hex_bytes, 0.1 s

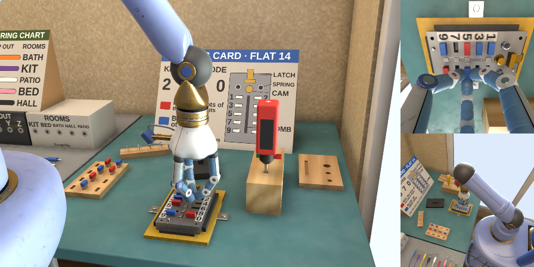R -27 377 648, -2 100 0, 69 1 72, 4, tips 0 -11 146, 10 6 146, -7 4 144. Base. Camera 1197, -1 36 93, 100 4 0

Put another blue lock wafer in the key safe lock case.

7EE80D80880781380DFFF800800800800800800800800800800800800
